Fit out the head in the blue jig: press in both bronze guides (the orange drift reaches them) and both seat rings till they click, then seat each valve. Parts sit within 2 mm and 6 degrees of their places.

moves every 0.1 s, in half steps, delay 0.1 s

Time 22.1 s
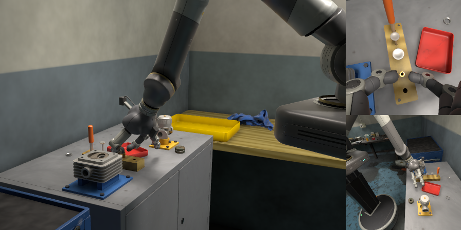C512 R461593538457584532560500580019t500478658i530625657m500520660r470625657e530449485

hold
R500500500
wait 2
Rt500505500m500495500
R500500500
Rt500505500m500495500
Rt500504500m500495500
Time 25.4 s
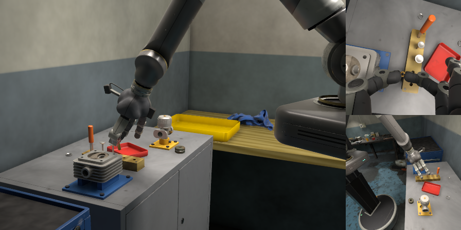C512 R457579526462591517517489598004t500484658i530598675m500511660r470599675e542439493

R491488479501466489500e519500549
R491488479500466491500e516502545
R493490480499468490500
R493490480498468492500
R493490480498466492500
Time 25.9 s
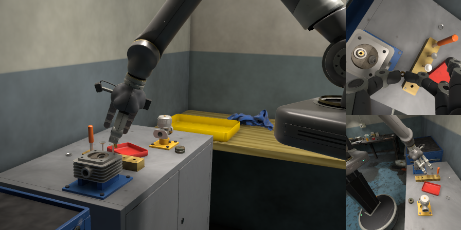C512 R455576520467594506484488598004t500484658i530598675m500511660r470599675e546440504

R493490480498466495500
R491492479498466495500
R492492477498466495500
R492490477497466496500
R491490475497466496500
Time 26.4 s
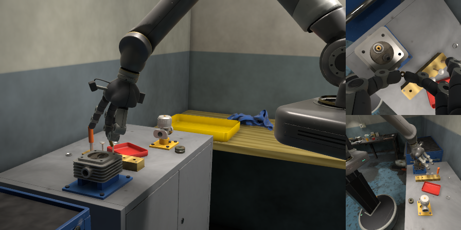C512 R453573514471596496455490589004t500484658i530598675m500511660r470599675e548443513

R489492474497466496500
R488492471496466498500
R489492467496466498500
R490492465496468498500
R487496466496472500500
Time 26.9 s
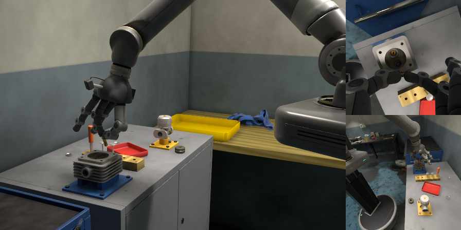C512 R450571505477596485428493569004t500484658i530598675m500511660r470599675e546447519

R488500471497478501500
R494504481497486501500
R497506489497492501500
R499508497500494500500
R500506500500496500500
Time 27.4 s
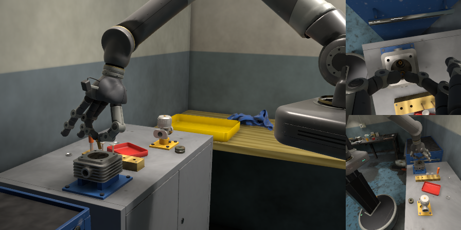C512 R448572499479596480418494557004t500484658i530598675m500511660r470599675e544451521

hold
hold
R502514505
R504528509
R504530509e496516516
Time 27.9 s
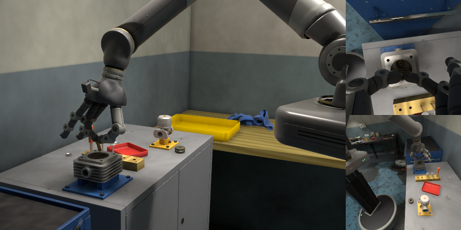C512 R448575500479596479417494556004t500484658i530598675m500511660r470599675e543453522

R505524507
R503520506
R502518505
R502514505
R503510506
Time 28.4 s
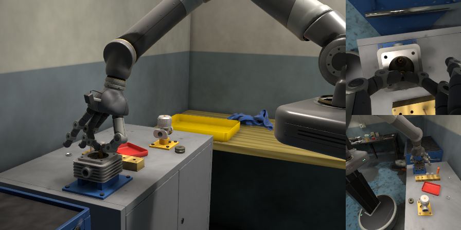C512 R449581502479596479417494556004t500484658i530598675m500511660r470599675e542456524

R504506505
R503504504
hold
hold
hold
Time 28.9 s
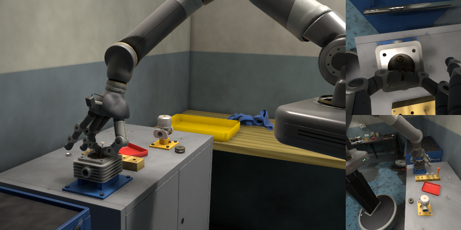C512 R450582503479596479417494556004t500484658i530598675m500511660r470599675e542456525

Rt500503499m500496498
Rt500500499m500499500
R500500500t500498500m500502500
Rt500497500m500503500
Rt500496500i500503498m500506500r500503498
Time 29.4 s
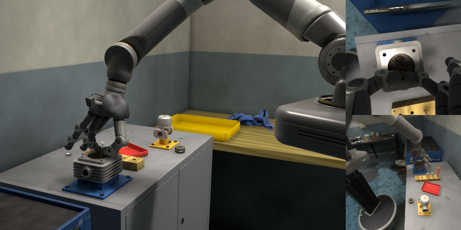C512 R450582503479596479417494556005t500483658i530598675m500512660r470599675e542456525

Rt500497500i500509495r500509495
Rm500505500
Rt500498500
R499490497m500503500
R496470491t500499501
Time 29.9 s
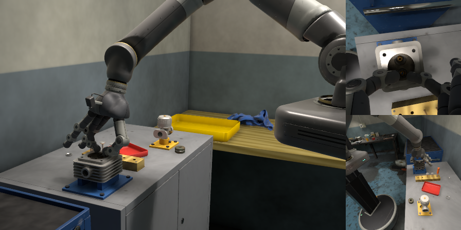C512 R450582503479596479417494556014t500480657i530607671m500518660r470607671e542456525

R494456485i500507495m500500501r500507495
R494452485t500501500i500511492m500499500r500511492
R497464489t500501500i500511491r500511491
R498484495i500511491r500511491
Ri500508493r500508493
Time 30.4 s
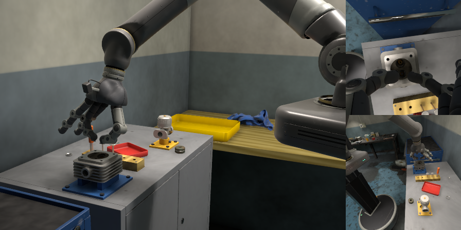C512 R448572500479596479417494556015t500480658i530617663m500518660r470617663e545451521

Ri500506495r500506495
hold
Rt500498503m500502503
Rt500482515m500517514
Rt500458522m500544521
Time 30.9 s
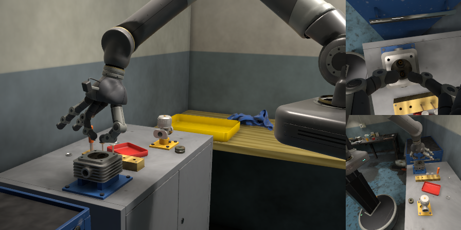C512 R448572500479596479417494556021t500477662i530624657m500522664r470624657e544451522

Rt500440517i500501499m500560516
Rt500445507m500555505r500501499
Rt500462498
Rt500480495m500516496
Rt500491496
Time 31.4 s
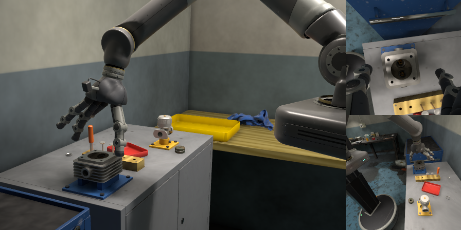C512 R448572500479596479417494556152t500412678i530625657m500588679r470625657e544451522

Rt500495498
R499492506t500506499m500492500
R493478517501500498500t500511500m500488500
R489470533504500497500m500488500
R487474545505500496500t500510499m500489499
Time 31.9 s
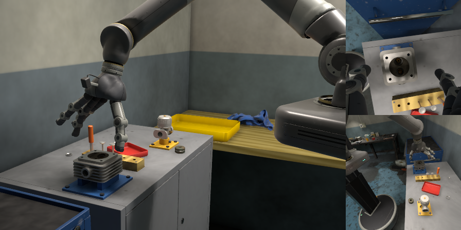C512 R447568504480596481417494556137t500418677i530625657m500579678r470625657e545450521

R482480554506500494500t500508499m500489499
R480484558507500492500t500507500m500489500
R479486559507502490500t500506500m500488500
R479488559509502491500t500506500m500487501
R479492559509500491500t500507499m500488500
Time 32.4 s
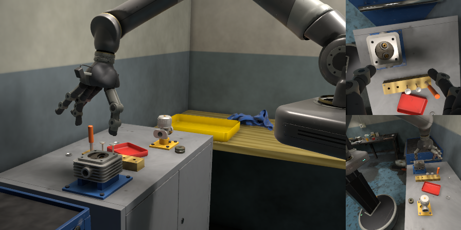C512 R442563520487598487417497556111t500428676i530625657m500562678r470625657e540455521

R480494558509500491500t500508499m500488500
R479494559511502492500t500509500m500488500
R479494559511502492500t500509500m500488500
R480498558509500491500t500509500m500488500
R479502559508500493500t500510500m500488500
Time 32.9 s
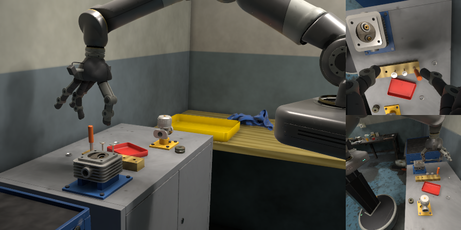C512 R436562537496600495417499556082t500439676i530625657m500545678r470625657e532465520

R480506558507500495500t500510500m500488500
R484508550505500496500t500510500m500488500
R489510537504500497500t500511500m500488500
R492512523504500497500t500512500m500495500
R496510512t500512500m500495500
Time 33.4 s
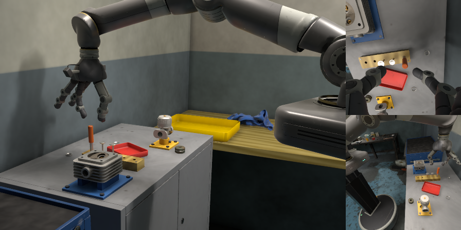C512 R432564549500600499418501557052t500453676i530625657m500528678r470625657e525477520

R498508504t500512500m500496500
Rt500512500
Rt500512500
Rt500502499i500500501m500496499r500500501
Rt500508498i500496504m500486496r500496504
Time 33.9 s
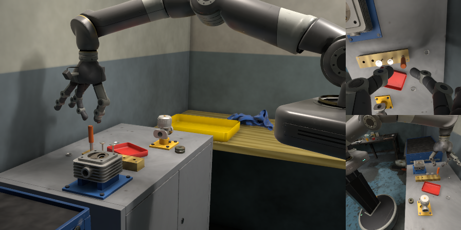C512 R432565549500600500417500557033t500468676i530625656m500524678r470625656e524478519

Rt500502500i500500501m500499500r500500501
R499510502t500508498i500497503m500492497r500497503
R499526502t500500501i500502498m500507502r500501499
R500536500t500502501i500501499r500501499
R502536501m500507502
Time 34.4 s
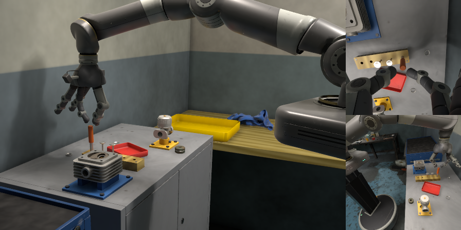C512 R432570549500600500417500557025t500472675i530623659m500521677r470622659e524481520

R502530501i500503497m500504501r500503497e502512508
R500520500t500501500e502510508
R500512500
R500508500r500503497
R501506498
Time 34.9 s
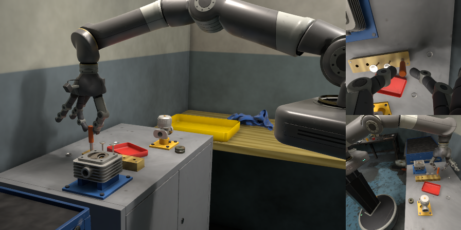C512 R432576550500600500418500557028t500473676i530623659m500524678r470622659e524483521

hold
hold
R500498500
hold
Rt500505500i500502498m500495500r500502498
hold
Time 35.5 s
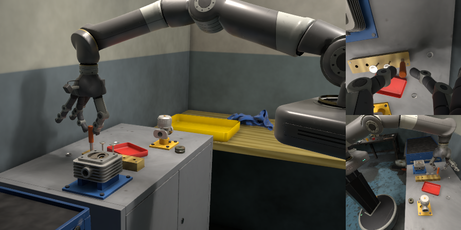C512 R432576549500600500418500557028t500473676i530622659m500524678r470622659e524483521

Rt500505500m500495500
R500500500t500505500m500495500r500503497
Rt500505500m500495500
Rt500505500m500495500
Rt500505500m500495500
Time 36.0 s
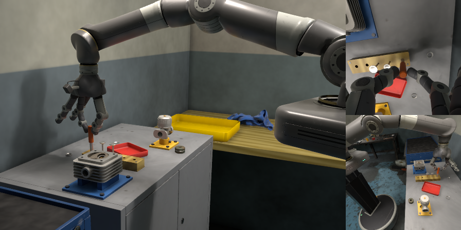C512 R432576549500600500418500557014t500480676i530622660m500517678r470621660e524483521

Rt500507497i500502498m500488495r500502498
Rt500514493i500498501m500476488r500499501
Rt500521490i500494505m500467482r500495504
Rt500520490i500493506r500493506
Rt500521491i500494504r500492506
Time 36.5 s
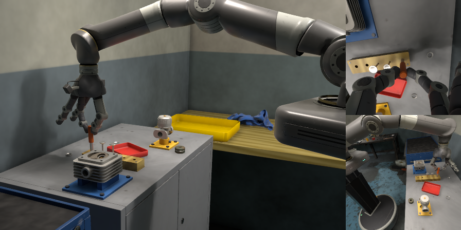C512 R432576549500600500417500557009t500482675i530615665m500515678r470618663e524483521

Ri500495504r500493505
Ri500495503r500495503
Rt500520491i500494504
hold
R500496500i500495503m500468483r500503498
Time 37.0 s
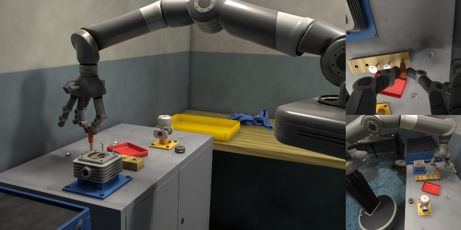C512 R432576549500600500418500557009t500483675i530607671m500515678r470604673e524483521

R500480500
R501462498
R504450493499500502500i500498501
R506444485496502503500
R510442460492502502500
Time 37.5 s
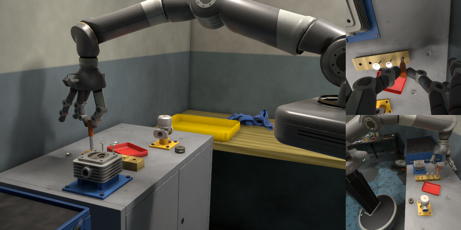C512 R432567548499600499418500557009t500483675i530603673m500515678r470604673e526477521

R517442434485500506500i500498501
R522446418480500507500
R526452414476500510500
R525462411476500510500i500498501
R526470414477500508500e545458513
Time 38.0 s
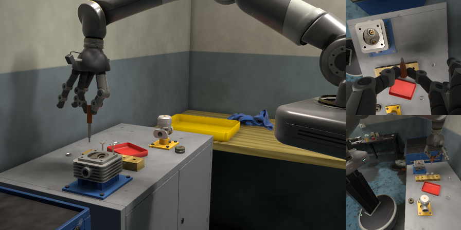C512 R437553528492598483418503557009t500483675i530601674m500515678r470604673e538458522

R523480428484500505500e535470512
R517492448489500503500e523478503
R512500465e512488502
R509504480496500500500e508496502
R505504491497500501500
